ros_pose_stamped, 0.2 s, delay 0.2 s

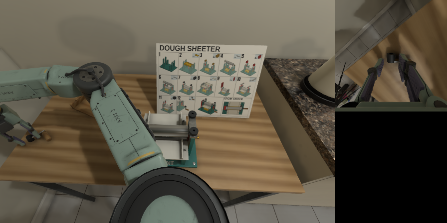R 485 560 833, 1 0 -100, 79 -62 0, 38. Base. Head 2 52. Camera 231 2 1339, 62 2 -79, 3 -100 0
pose: {position: {x: 0.4845, y: 0.5596, z: 0.8329}, orientation: {x: -0.899, y: -0.438, z: -0.004, w: 0.001}}
gripper: {position: 0.0383}
base: {forward: 0.0000, left: 0.0000, turn_left: 0.000}
head: {pan: 0.027, tilt: 0.907}

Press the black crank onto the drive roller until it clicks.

pose: {position: {x: 0.4848, y: 0.5596, z: 0.8257}, orientation: {x: -0.899, y: -0.437, z: -0.005, w: 0.001}}
gripper: {position: 0.0123}
base: {forward: 0.0002, left: -0.0001, turn_left: 0.000}
